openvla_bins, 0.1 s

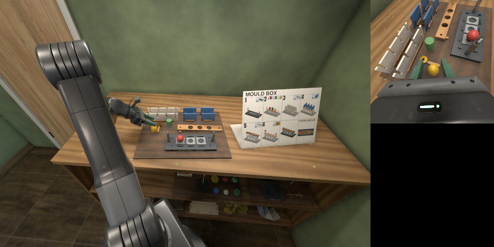R -184 -12 839, 69 31 65, 38 61 -69, 45. Base. Head -34 42. Camera 1489, 0 -74 -67

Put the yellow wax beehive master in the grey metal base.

128 134 134 128 128 128 131 128 128 128 128 128
